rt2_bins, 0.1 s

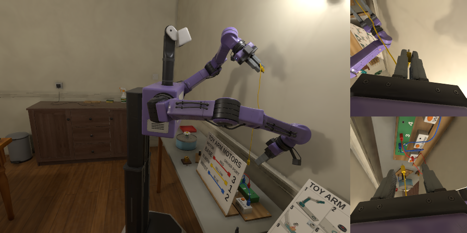R 558 -162 1018, -39 38 -84, -69 -72 -1, 57. L 500 -52 1436, 74 -22 -64, 67 32 67, 11. Base. Camera 248 -1018 1442, -13 95 -28, 99 16 6

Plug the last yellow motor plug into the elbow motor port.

0 127 133 122 129 127 135 122 128 128 128 128 128 128 255 128 128 128
